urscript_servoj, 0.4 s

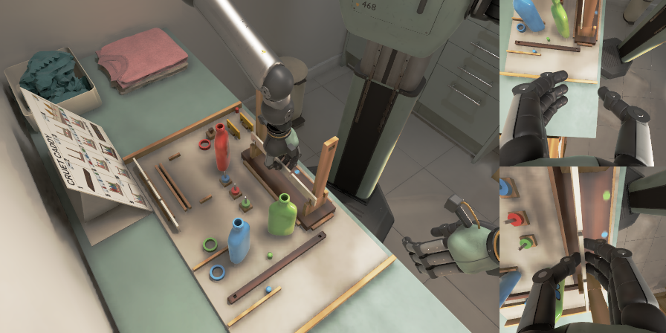R joints 92 25 -115 108 -64 1 10, 425 -94 129, -12 5 -99, -94 32 12, 0, tips 0 -10 144, 23 8 147, 0 8 147, -23 8 147. L joints 110 51 -119 80 -73 47 103, 543 298 310, -18 -51 -84, -95 30 3, 46, tips 0 33 144, 23 -31 146, 0 -31 146, -23 -32 146. Torso joints 842. Base. Camera 978 204 949, -48 -36 -80, -59 81 -1
servoj([1.6075, 0.4434, -2.0138, 1.8914, -1.1236, 0.0180, 0.1789]) # right
rq_move(255) # right
set_thumb([0.000, -0.010, 0.144]) # right
set_index([0.023, 0.008, 0.147]) # right
set_middle([0.000, 0.008, 0.147]) # right
set_ring([-0.023, 0.008, 0.147]) # right
servoj([1.9263, 0.8906, -2.0809, 1.3986, -1.2787, 0.8166, 1.7993]) # left
rq_move(161) # left
set_thumb([0.000, 0.033, 0.144]) # left
set_index([0.023, -0.031, 0.146]) # left
set_middle([0.000, -0.031, 0.146]) # left
set_ring([-0.023, -0.032, 0.146]) # left
set_torso([0.842])
set_base([0.000, 0.000, 0.0000])

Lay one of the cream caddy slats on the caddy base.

servoj([1.5976, 0.4407, -2.0185, 1.8825, -1.1179, 0.0108, 0.1727]) # right
set_thumb([0.000, 0.015, 0.129]) # right
set_index([0.023, -0.008, 0.139]) # right
set_middle([0.000, -0.008, 0.139]) # right
set_ring([-0.023, -0.008, 0.139]) # right
rq_move(160) # left
set_base([0.000, 0.000, -0.0002])
